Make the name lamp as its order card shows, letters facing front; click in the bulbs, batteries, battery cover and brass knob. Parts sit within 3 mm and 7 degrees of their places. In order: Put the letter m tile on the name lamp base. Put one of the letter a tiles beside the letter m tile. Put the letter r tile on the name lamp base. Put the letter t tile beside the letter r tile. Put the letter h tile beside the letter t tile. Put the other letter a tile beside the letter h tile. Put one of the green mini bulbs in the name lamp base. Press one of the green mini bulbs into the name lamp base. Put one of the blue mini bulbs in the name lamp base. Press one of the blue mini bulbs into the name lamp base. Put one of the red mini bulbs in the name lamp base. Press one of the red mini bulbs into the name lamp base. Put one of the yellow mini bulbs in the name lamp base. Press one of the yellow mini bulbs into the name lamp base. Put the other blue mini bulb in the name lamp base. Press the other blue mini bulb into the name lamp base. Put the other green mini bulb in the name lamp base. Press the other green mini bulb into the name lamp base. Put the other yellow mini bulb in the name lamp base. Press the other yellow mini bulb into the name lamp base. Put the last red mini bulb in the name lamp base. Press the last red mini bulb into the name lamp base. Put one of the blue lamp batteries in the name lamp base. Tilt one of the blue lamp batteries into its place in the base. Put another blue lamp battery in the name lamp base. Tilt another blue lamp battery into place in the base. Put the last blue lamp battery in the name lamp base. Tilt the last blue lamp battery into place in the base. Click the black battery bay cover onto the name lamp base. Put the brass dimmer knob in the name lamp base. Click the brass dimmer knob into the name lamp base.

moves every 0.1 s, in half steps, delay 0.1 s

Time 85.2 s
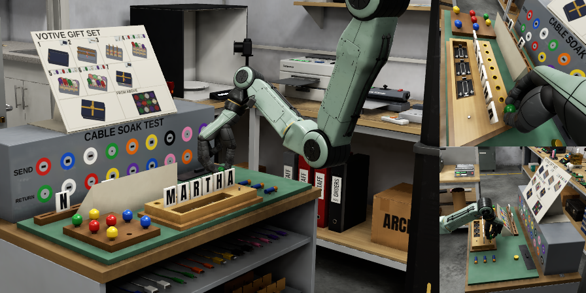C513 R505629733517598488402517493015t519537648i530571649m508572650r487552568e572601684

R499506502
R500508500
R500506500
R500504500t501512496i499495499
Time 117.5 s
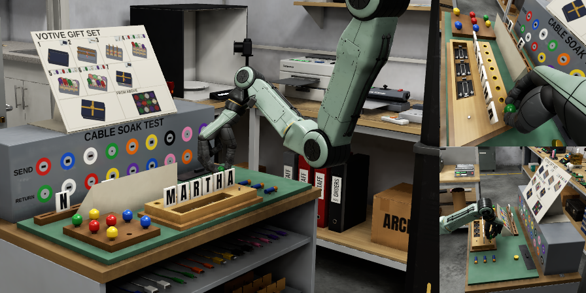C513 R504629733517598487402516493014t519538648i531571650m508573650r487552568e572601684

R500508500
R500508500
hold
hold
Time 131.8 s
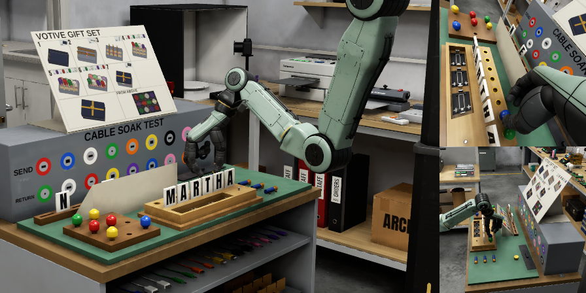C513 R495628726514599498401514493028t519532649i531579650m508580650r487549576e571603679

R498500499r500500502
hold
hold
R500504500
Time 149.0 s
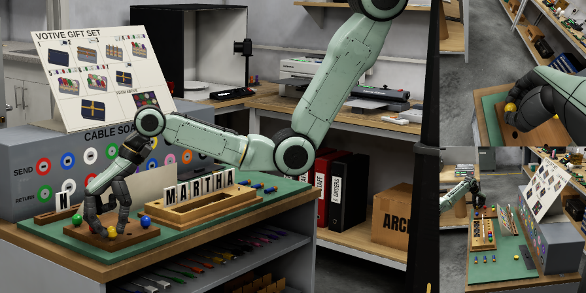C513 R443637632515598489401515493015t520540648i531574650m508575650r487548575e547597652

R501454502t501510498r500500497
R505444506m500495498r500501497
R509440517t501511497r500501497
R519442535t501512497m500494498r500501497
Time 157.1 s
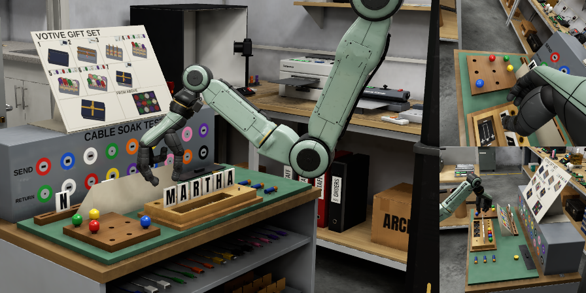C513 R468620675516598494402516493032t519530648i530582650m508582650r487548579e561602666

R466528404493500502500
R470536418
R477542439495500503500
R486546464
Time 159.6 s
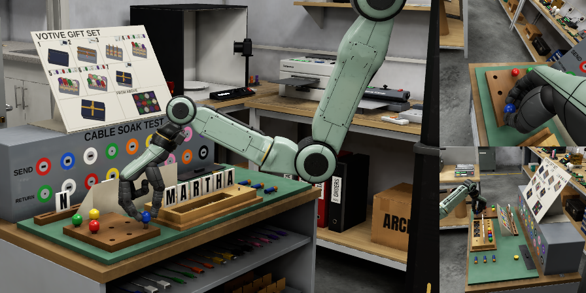C513 R460633651515598489401514492016t519537648i531572650m508573650r487549575e562603659

R506440514r500501497
R512438529t501508498r500501497
R516442544t501510497i499494498m500496498r500501497
R523456557t501511497i499493498m500495498r500501497
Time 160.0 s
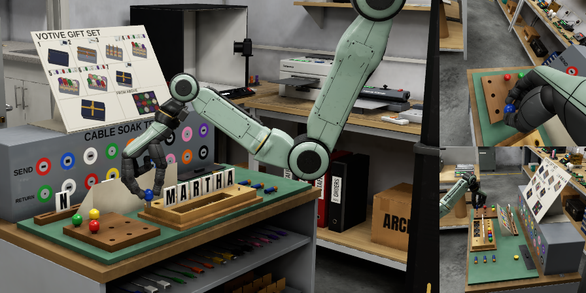C513 R461620656514598489401514492016t519537648i531572650m508573650r487550571e558601660

R527470571t501511497
R532480581r500501498
R534488589502500501500r500501499
R535496592
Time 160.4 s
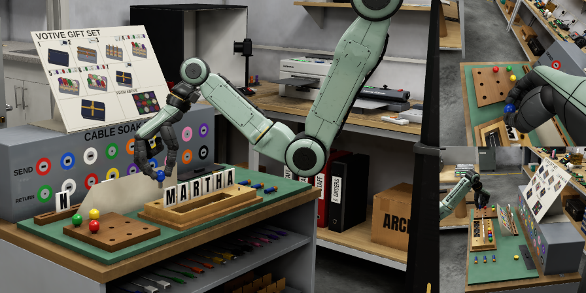C513 R468614672514598489401513492015t519537648i531572650m508572650r487551568e558601665

R537502593
R537508593
R536516590502500499500
R532526583
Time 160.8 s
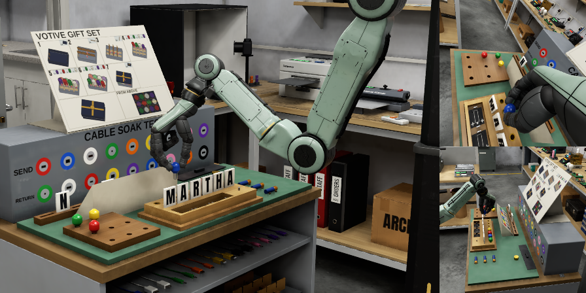C513 R476614693514598489401513492015t519537648i531572650m508572650r487551567e561601672

R527538564
R518546543502500501500
R510546524
R503538509
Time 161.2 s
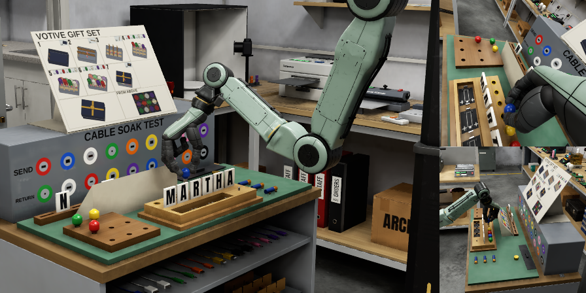C513 R481622705514599490401513492015t519537648i531572650m508572650r487551567e565602675

R499524502
R500512500
hold
hold
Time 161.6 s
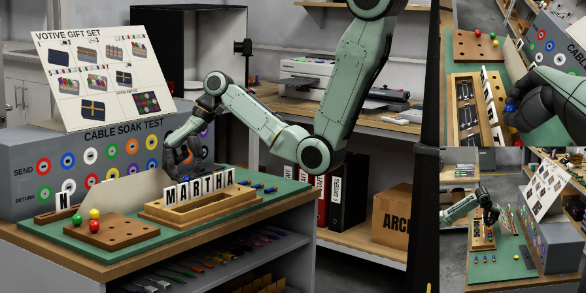C513 R481628706514599490401513492015t519537648i531572650m508572650r487551567e567603674

hold
R499502498502500499500
R497506497
R498506499501500498500
R500506500
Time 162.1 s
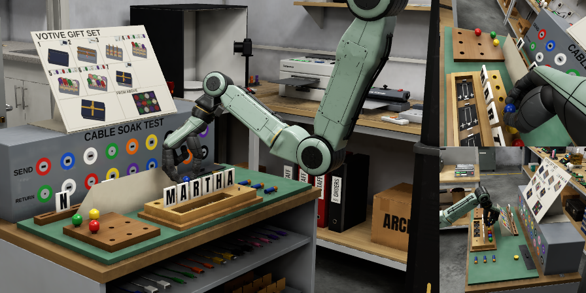C513 R481628706515599492401514493015t519537648i531572650m508572650r487551567e567603674

R500506500
R500508500
hold
hold
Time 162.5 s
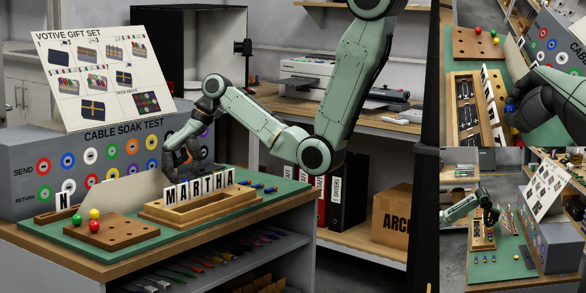C513 R481630706515599492401514493015t519537648i531572650m508572650r487551567e567603674

hold
R500508500t500505499i499496499m500498499
R500514500t499500500i500499500m500499500
R500510500t500499500i500501500m500501500
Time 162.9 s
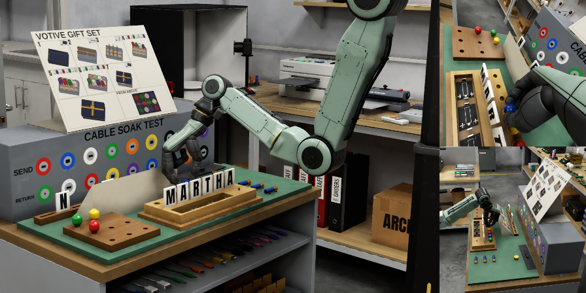C513 R481631706515598492401515493015t519537648i531572650m508573650r487551567e567603673

hold
R502496501t501500500i500501500m500501500
R500490500t500499500i500501500m500502500
R498480499502498501500t500496500i500505500m500505500
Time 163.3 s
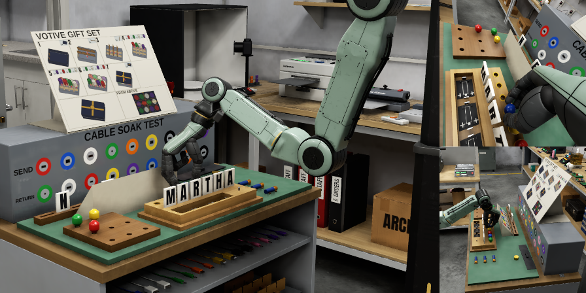C513 R481632706515598492401515493019t519535648i531573650m508574650r487551567e568603673

R496476499506494502500
R489484495508488502500i500505500m500504500r500499504
R481494492507486504500t501500500r500499506
R481498494507484504500r500499506
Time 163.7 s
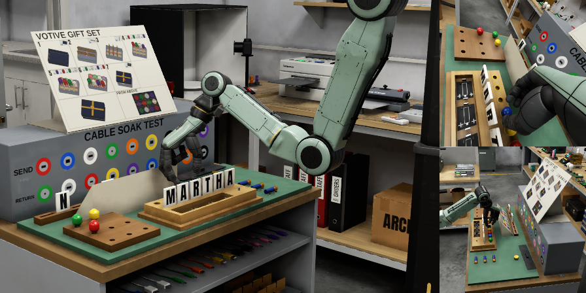C513 R480628706514599496402514488027t519532648i531578650m508579650r487551568e566602674

R487500496508486502500t500501500r500499507
R492500498506492502500r500499506
Rr500499504
Rr500499502
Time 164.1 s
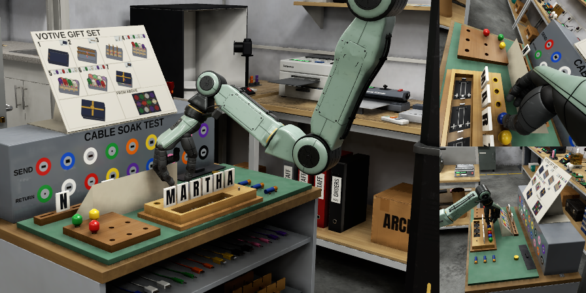C513 R476628705512599502403512480028t519533648i531580650m508580650r487549577e565602674

hold
hold
R502504501
R502508501
R500516500
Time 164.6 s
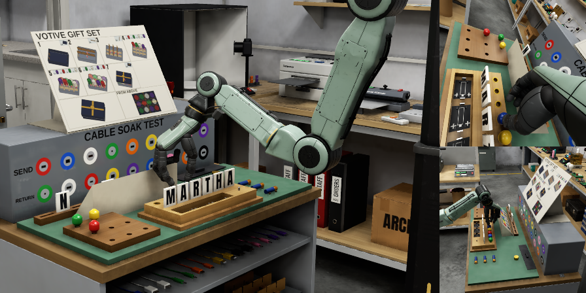C513 R477628705512599502403512480028t519533648i531580650m508580650r487548579e565602674

R500522500
R502530499
R502538499
R500540500t501500501
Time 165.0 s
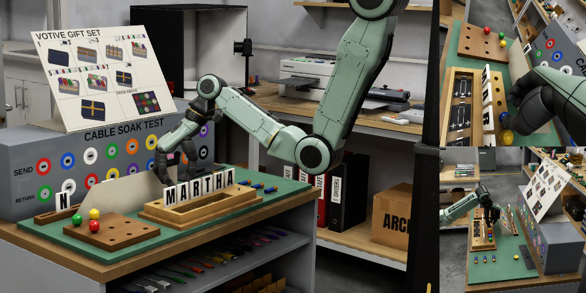C513 R477630705512599503403512480028t519533648i531580650m508580650r487548579e565602673

R500536500
R500522500t501500502
R500508500
R500494500
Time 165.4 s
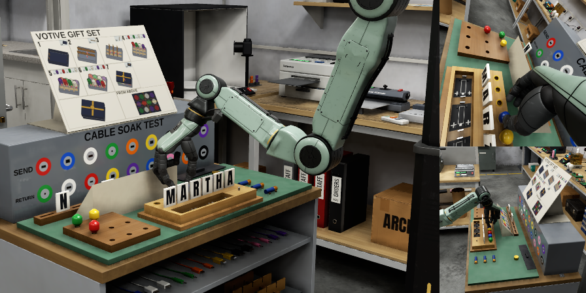C513 R477630705513599503403513480028t519532648i531580650m508580650r487548579e565602673

R501486498
R501486498
hold
hold
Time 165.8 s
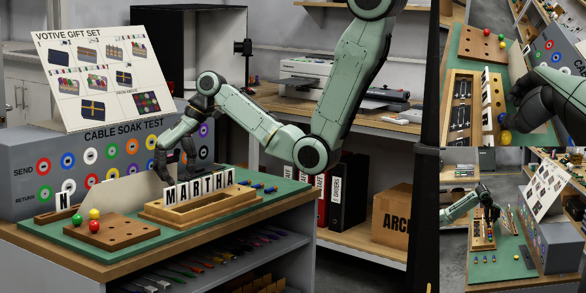C513 R477627705512599503403512480028t520532649i531580650m508580650r487548579e565602674

hold
R496484499t500500499
R492466493t500498499i500502499m500502500
R473462477
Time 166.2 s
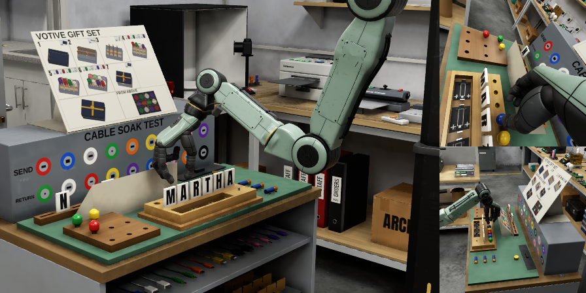C513 R476626705512599502403512480028t520532649i531580650m508580650r487548579e564602674

R455468461498502499500
R439476446496504499500
R427484436494506498500
R422488433494506498500
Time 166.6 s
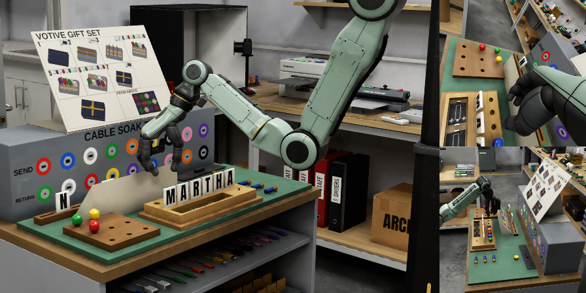C513 R465618695513599500402512482032t519530648i531582649m508582650r487548579e557599674

R423488431496506499500
R424490433496506501500
R424492433496506501500
R422494433496506501500
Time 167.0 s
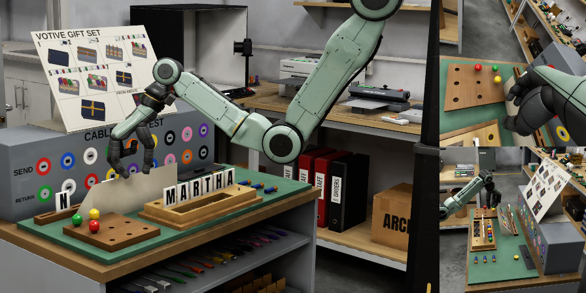C513 R448616680514599496402514486032t519530648i531582649m508582650r487548579e544594671

R422498433496506501500
R422506433496506501500
R424514433496506501500
R430528439496506501500
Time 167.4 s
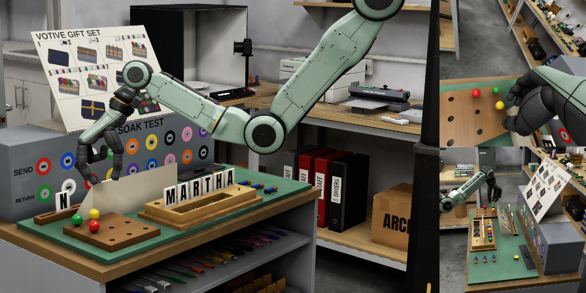C513 R433616667515599493402514489032t519530648i531582649m508582650r487548579e532587666

R441542447496504501500
R457554462496504501500
R471560479
R486554492
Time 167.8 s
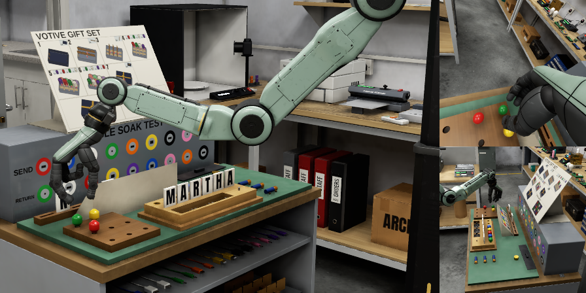C513 R419626654517598489402516492032t519530648i531582649m508582650r487548579e524581662

R496546499
R502538501
R502530501
R501518502
